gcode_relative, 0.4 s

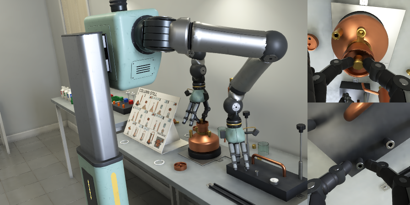R 378 -242 66, -4 -4 -100, -57 -82 6, 18, tips 0 -19 144, 23 101 130, 0 16 146, -23 101 130. L 423 17 180, -4 -2 -100, 100 0 -4, 12, tips 0 15 145, 23 -84 143, 0 -14 146, -23 -79 145. Base. Camera -519 -1119 674, 50 83 -26, 83 -54 -11

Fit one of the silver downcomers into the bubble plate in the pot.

T1 G91 G1 X0.0 Y0.0 Z0.0 A0.0 B0.0 C0.0 S8.0
T1 M100 (thumb) 0.0 4.0 1.2
T1 M100 (middle) 0.0 -3.6 1.5
T2 G91 G1 X0.0 Y0.0 Z0.0 A0.0 B0.0 C0.0 S13.8
T2 M100 (thumb) 0.0 11.4 3.8
T2 M100 (index) 0.0 3.3 2.9
T2 M100 (middle) 0.0 -16.5 6.1
